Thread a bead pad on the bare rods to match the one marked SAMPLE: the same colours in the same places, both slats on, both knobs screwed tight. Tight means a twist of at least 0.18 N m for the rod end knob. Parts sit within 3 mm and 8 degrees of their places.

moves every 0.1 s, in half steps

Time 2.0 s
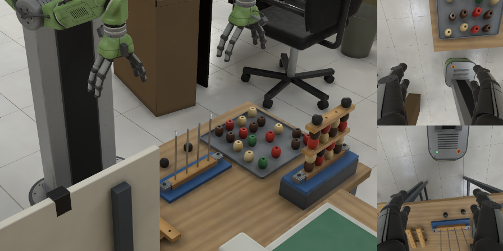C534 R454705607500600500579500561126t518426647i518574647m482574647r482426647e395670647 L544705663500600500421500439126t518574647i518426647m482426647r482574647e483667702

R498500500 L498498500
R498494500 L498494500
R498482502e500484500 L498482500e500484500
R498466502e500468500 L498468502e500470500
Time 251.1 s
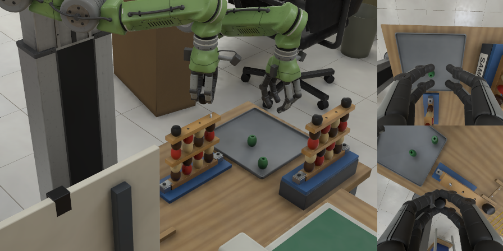C534 R514697579500600500484500401000t519495646i518504646m482504645r482494645e437645594 L567716604500600500568500427021t519519647i518481646m482481647r482519646e505668647

R522480462500430500500
R524502461500436500500
R516514473500452500500
R506516487500470500500
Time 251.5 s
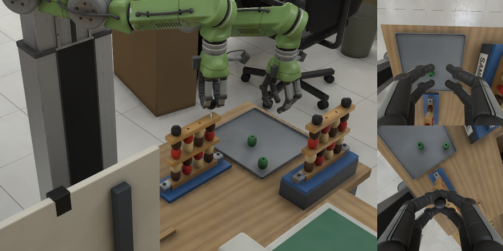C534 R518698572500600500525500403000t519495646i518504646m482504645r482494645e443640591 L567717604500600500568500427021t519519647i518481646m482481647r482519646e505668647

R500510498500486498500
hold
hold
hold
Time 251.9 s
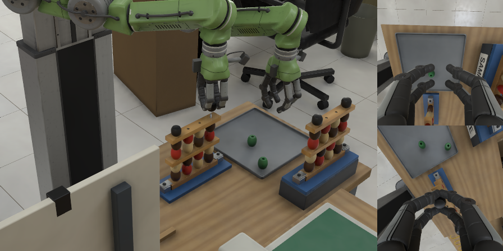C534 R518699572500600500528500404000t519495646i518504646m482504645r482494645e443641591 L567716604500600500568500427021t519519647i518481646m482481647r482519646e505668647

hold
hold
R498500498
hold
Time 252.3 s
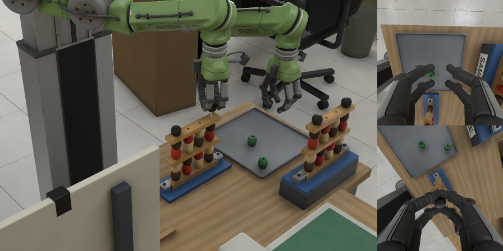C534 R518699572500600500528500404000t519495646i518504646m482504645r482494645e443641591 L567717604500600500568500427021t519519647i518481646m482481647r482519646e505668647

R496500501
hold
hold
hold
R498506498
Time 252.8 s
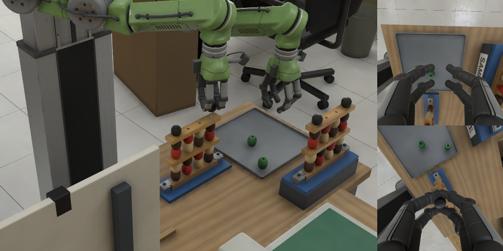C534 R518699572501600500528500404000t519495646i518504646m482504645r482494645e443641591 L567717604500600500568500427021t519519647i518481646m482481647r482519646e505668647

R498512500
R496514501
R496514501
R496512501
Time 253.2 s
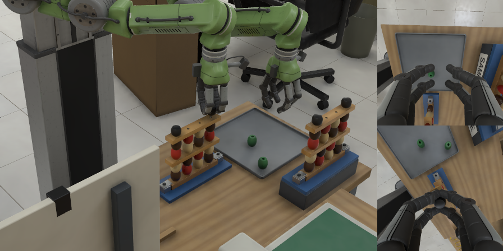C534 R518702572500600500528500404000t519495646i518504646m482504645r482494645e443642591 L567717604500600500568500427021t519519647i518481646m482481647r482519646e505668647

R498510500
R496510501
R498506500500506500500
R498506500500540500500
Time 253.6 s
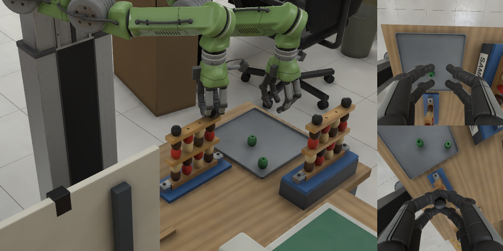C534 R518704572500600500527500404000t519495646i518504646m482504645r482494645e443643591 L567716604500600500568500427021t519519647i518481646m482481647r482519646e505668647

R498506500500580500500
R498504500500606500500m500468478r500531479e504508499
R498502500500616500500
R498500500500620500500
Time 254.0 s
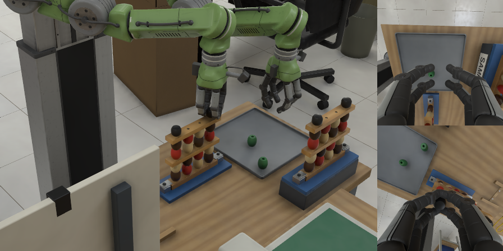C534 R518705572500600500458500409000t519496645i518503646m482503645r482496645e443645591 L567716604500600500568500427021t519519647i518481646m482481647r482519646e505668647

R498500500500622500500
R498500500500622500500
R498498500500620500500
R500498500500620500500
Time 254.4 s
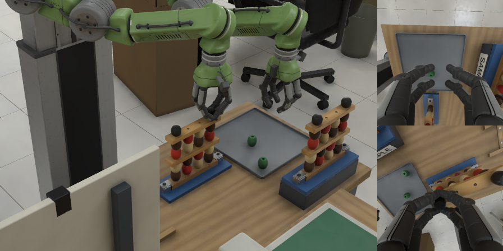C534 R518705572500600500403500476000t519495646i518504647m482504646r482495645e443649590 L567717604500600500568500427021t519519647i518481646m482481647r482519646e505668647

R500498498500620500500m500466476
R498496498500620500500
R498496498500620500500
R498496498500622500500
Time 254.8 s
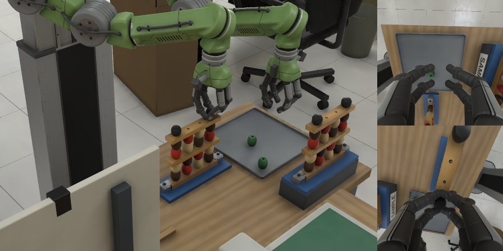C534 R518704572500600500420500560000t519495646i518504647m482504646r482495645e444652590 L567717604500600500568500427021t519519647i518481646m482481647r482519646e505668647

R498496498500620500500
R498496498498620500500
R498496498500622500500
R498496498500622498500
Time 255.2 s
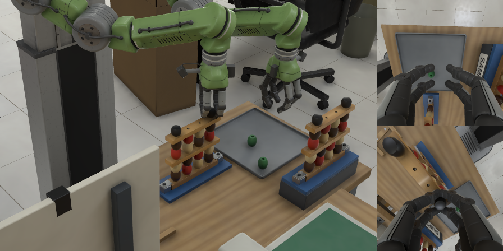C534 R518704572500600500498500600000t519495646i518504647m482504646r482495645e444656590 L567717604500600500568500427021t519519647i518481646m482481647r482519646e505668647

R498496498500620498500
R498498500500620500500
R498498500500620500500
R498496500500620500500
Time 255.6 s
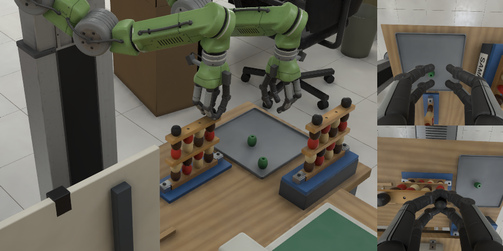C534 R518704572500600500577500564000t519495646i518504647m482504646r482495645e445659590 L567716604500600500568500427021t519519647i518481646m482481647r482519646e505668647

R498496500500620500500
R500498500502620500500
R500498500502620498500
R498498498500622498500
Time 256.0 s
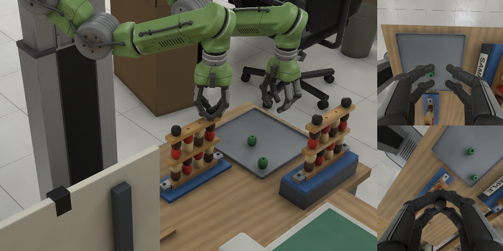C534 R518704572500600500598500481000t519495646i518504647m482504646r482495645e446661590 L567717604500600500568500427021t519519647i518481646m482481647r482519646e505668647

R498498498500620500500
R498498500500612500500
R498498500500604500500
R496498501500574500500
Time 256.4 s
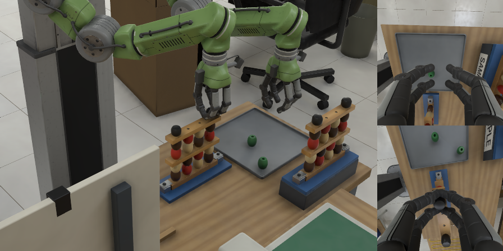C534 R518704572500600500552500414000t519495646i518504647m482504646r482495645e446663590 L567717604500600500568500427021t519519647i518481646m482481647r482519646e505668647

R496498501500534500500
Rt499521488i500469479m500470480r500528482
Rt499517491i500474484m500475485r500523487
hold
hold
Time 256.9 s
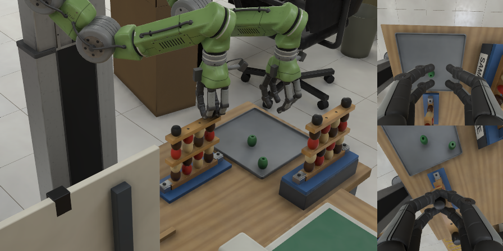C534 R518704572500600500538500408000t519495646i518505647m482504646r482495646e446663590 L567717604500600500568500427021t519519647i518481646m482481647r482519646e505668647

hold
R496498503t500518490i500473483m500474484r500524486
Ri500472483m500473484r500525485
Ri500471482m500473483
Rt499521488i500468479m500470480r500528482
Rt499523486i500466476m500467477r500531479
hold
Rt500514491i500476485m500477486r500521487
R496496503500498498500t500499498i500497496m500498496r500502497
R496496503500494498500t500489501i500511500m500511500r500489501
R496496501500484500500t500489501i500512500m500512500r500489501
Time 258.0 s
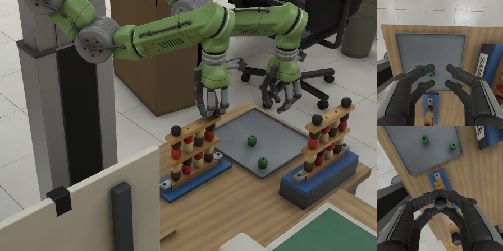C534 R518704572500600500540500408000t519491645i518507646m482507645r482492645e446663590 L567717604500600500568500427021t519519647i518481646m482481647r482519646e505668647

R498496498500456500500i500511501
R498498498500424500500m500506501
R498500500500400500500i500502500m500502500
R498498500500386500500m500500501
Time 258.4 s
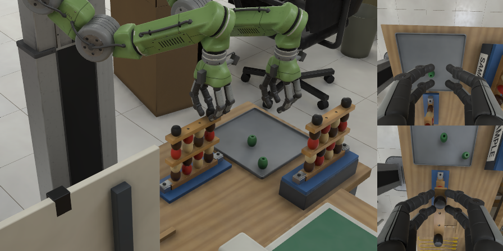C534 R518704572500600500580500440018t519483646i518517647m482517646r482484646e446662590 L567717604500600500568500427021t519519647i518481646m482481647r482519646e505668647

R496500501500382500500
R496498501500380500500
R496498499500380500500
R498498498500380500500
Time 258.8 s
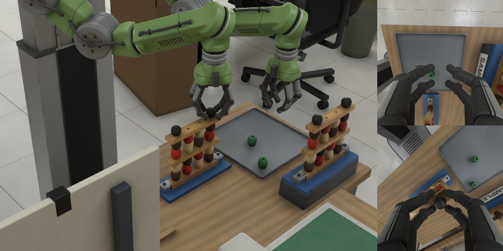C534 R518704572500600500597500523018t519483646i518517646m482517647r482483646e445660590 L567717604500600500568500427021t519519647i518481646m482481647r482519646e505668647

R496500501500378500500
R496498501500380500500
R498498500500380500500
R498498500500380498500
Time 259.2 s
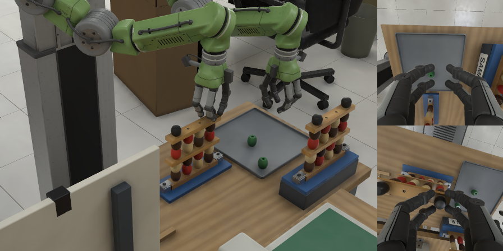C534 R518704572500600500542500591018t519483646i518517646m482517647r482483646e445658590 L567717604500600500568500427021t519519647i518481646m482481647r482519646e505668647

R498498500500380498500
R496498501500380500500
R496498501498380500500
R496500501500380500500
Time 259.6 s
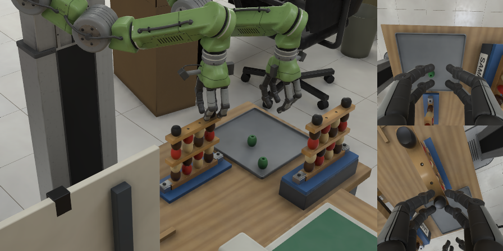C534 R518704572500600500456500590018t519483646i518517646m482517647r482483646e444655590 L567717604500600500568500427021t519519647i518481646m482481647r482519646e505668647

R498500500500380500500
R498498498500380500500
R496498501500380498500
R496498501500380498500
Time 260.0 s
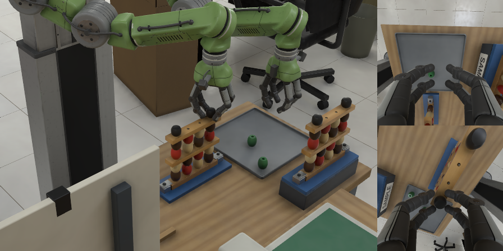C534 R518704572500600500402500522018t519483646i518517646m482517647r482483646e444652590 L567717604500600500568500427021t519519647i518481646m482481647r482519646e505668647

R496498501500380500500
R498498500500380500500
R498498500500380498500e498478500
R496500501500380498500
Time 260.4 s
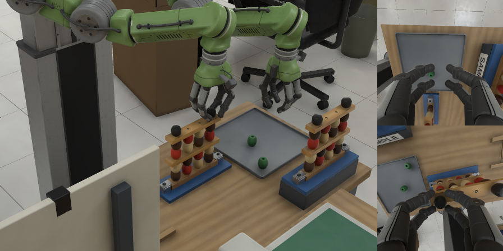C534 R518704572500600500422500437018t519483646i518517646m482517647r482483646e443649591 L567717604500600500568500427021t519519647i518481646m482481647r482519646e505668647

R496498499500382500500
R498498500500382500500
R498498500500380500500
R496500501500390500500
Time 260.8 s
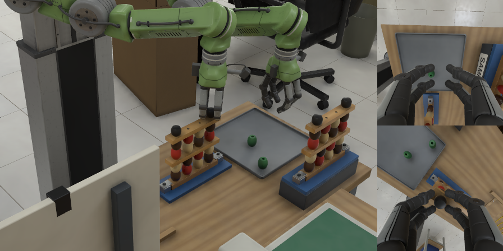C534 R518704572500600500499500400018t519483646i518517646m482517647r482483646e443645591 L567717604500600500568500427021t519519647i518481646m482481647r482519646e505668647

R496498501500434498500
R498498500500478498500
hold
hold
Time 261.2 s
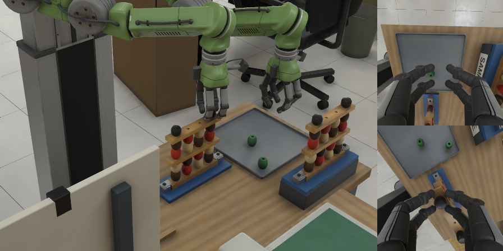C534 R518704572500600500529500404018t519483646i518517646m482517647r482483646e443644591 L567717604500600500568500427021t519519647i518481646m482481647r482519646e505668647

Rt500503500i500497500m500496499r500502500
Rt500505500i500496500m500494499r500504500
R496498499i500496500
Rt500505500i500495500m500495500r500504500
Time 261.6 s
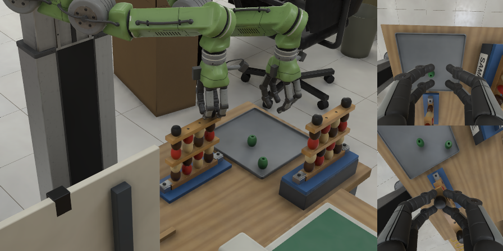C534 R518704572500600500528500404010t519488646i518513646m482511646r482487646e443644591 L567717604500600500568500427021t519519647i518481646m482481647r482519646e505668647

Rt500505500i500495500m500496500r500504500
Rt500505500i500495500m500496500r500504500
R498500500500502500500t500505500i500495500m500496500r500504500
R498500500500506500500t500504500i500495500m500496500r500504500
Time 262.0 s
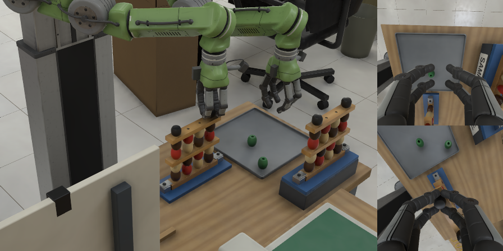C534 R518704572500600500527500404000t519494647i518508647m482507646r482491646e443644591 L567717604500600500568500427021t519519647i518481646m482481647r482519646e505668647

R498498500500512500500r500504500
R496498501500524500500i500498499m500499499r500501499
R496498501500542500500t500511495i500484492m500485493r500515493
R498498500500576500500t500516491i500477487m500478488r500521488
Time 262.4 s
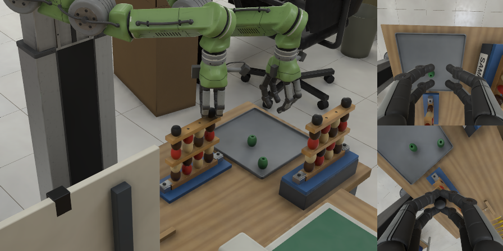C534 R518704572500600500502500400000t519495647i518506646m482505646r482494646e443645591 L567717604500600500568500427021t519519647i518481646m482481647r482519646e505668647

R498498500500604500500t499514493i500480490m500481490r500518491
R498498500500618500500t499516492i500478488m500478488r500521489
R496498501500620500500t499518490i500474485m500475485r500524486
R496498501500620500500t500521488i500471482m500472483r500527484
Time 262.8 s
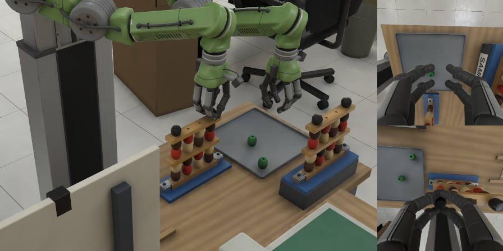C534 R518704572500600500426500433000t519495646i518505646m482505646r482495645e443648591 L567717604500600500568500427021t519519647i518481646m482481647r482519646e505668647

R498498500500620500500t500523486i500469479m500469480r500529481
R498496500500622500500t500525484i500466476m500466476r500532478
R496496501500622500500
R496498501500620500500
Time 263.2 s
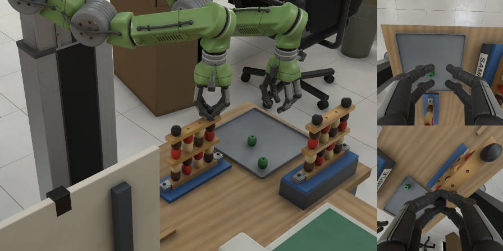C534 R518704572500600501401500517000t519496646i518505646m482505646r482495645e444652590 L567717604500600500568500427021t519519647i518481646m482481647r482519646e505668647

R498498500498620500500m500466477
R496496501498620500500
R496496501500620500500
R498498498500620500500
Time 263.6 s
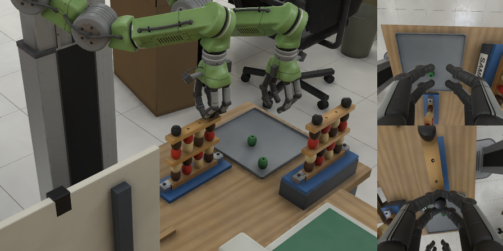C534 R518704572500600500451500587000t519496646i518505646m482505646r482495645e444655590 L567717604500600500568500427021t519519647i518481646m482481647r482519646e505668647

R498498498500620500500
R496498501500620500500
R496498501500620500500
R496498501500620500500
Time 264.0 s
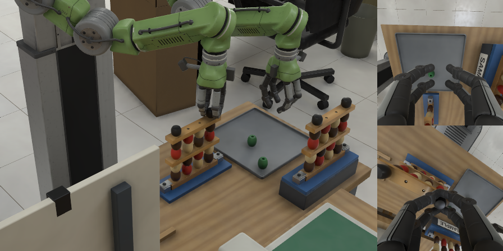C534 R518704572500600500537500593000t519496646i518505646m482505646r482495645e445658590 L567717604500600500568500427021t519519647i518481646m482481647r482519646e505668647

R496498499500620498500
R496498501500620498500
R496498501500620500500
R496498501502622500500
